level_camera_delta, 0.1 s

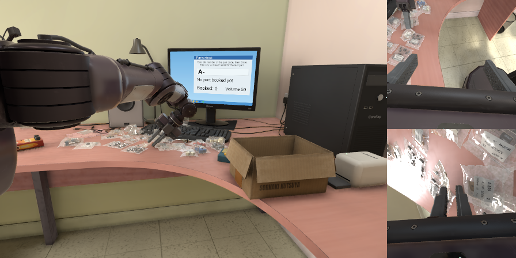R -171 297 870, -71 70 -7, 69 72 7, 13. L -496 45 704, 80 58 -12, -11 -6 -99, 110. Camera 321, 0 26 96, 100 -1 0

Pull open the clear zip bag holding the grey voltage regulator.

R496502500
